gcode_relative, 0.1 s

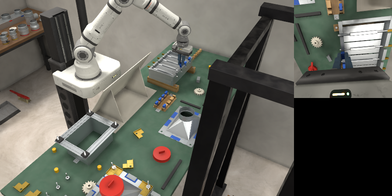R 520 340 150, 0 0 -100, -100 -4 0, 11. Base. Camera 1162 -929 1051, -44 63 -64, 82 57 -1

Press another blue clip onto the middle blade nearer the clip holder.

G91 G1 X0.0 Y0.0 Z0.0 A0.0 B0.0 C0.0 S0.0
